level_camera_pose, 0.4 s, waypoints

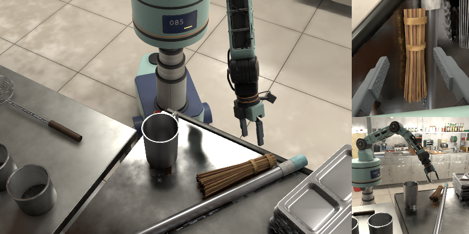R 240 979 728, 19 91 -38, 48 -42 -77, 66. Camera 1889, 0 77 64, 100 0 0
R560745432519591462548458423066

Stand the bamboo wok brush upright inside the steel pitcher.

R565756425518588456533453418066
